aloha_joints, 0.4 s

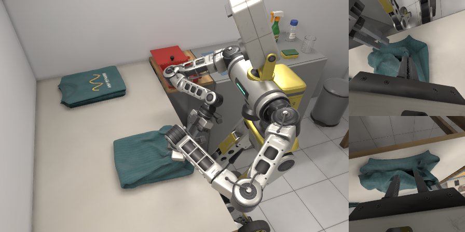R joints 66 22 -93 140 -153 100 -82, 320 -4 848, 58 23 -78, -24 96 11, 38. L joints 72 42 -71 108 -81 88 -139, 376 93 877, -22 -33 -92, 36 85 -39, 3. Torso joints 334. Base. Camera 585 779 1748, -18 -71 -68, -97 25 -1
[1.256, 0.727, -1.242, 1.881, -1.405, 1.541, -2.429, 0.03, 1.158, 0.392, -1.622, 2.443, -2.666, 1.740, -1.433, 0.34, 0.334, 0.000, 0.000, 0.000]

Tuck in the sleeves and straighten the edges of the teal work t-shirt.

[1.255, 0.727, -1.242, 1.881, -1.405, 1.540, -2.429, 0.05, 1.287, 0.320, -1.866, 2.451, -2.850, 1.741, -1.281, 0.34, 0.334, 0.000, 0.000, 0.000]
